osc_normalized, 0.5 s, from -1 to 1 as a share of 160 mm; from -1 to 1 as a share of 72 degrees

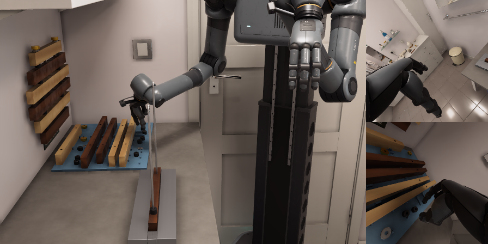R 233 -485 89, -21 6 -98, -54 -84 7, 17, tips 17 23 124, 26 69 125, 6 44 75, -13 41 66. L 508 216 409, 0 0 -100, -94 -33 0, 96, tips 17 13 122, 29 -106 123, 6 -107 125, -18 -107 121. Camera 1424 490 627, -79 -51 -33, -54 84 -2

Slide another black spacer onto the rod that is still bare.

[-0.085, -0.037, -0.185, -0.002, 0.007, -0.010, 0.65, 0.000, 0.000, 0.000, 0.000, 0.000, 0.000, 0.000, 0.000, 0.000, 0.000, 0.000, 0.000, 0.000, 0.000, 0.000, 0.000, 0.000, 0.000, -1.00, 0.000, 0.000, 0.000, 0.000, 0.000, 0.000, 0.000, 0.000, 0.000, 0.000, 0.000, 0.000]
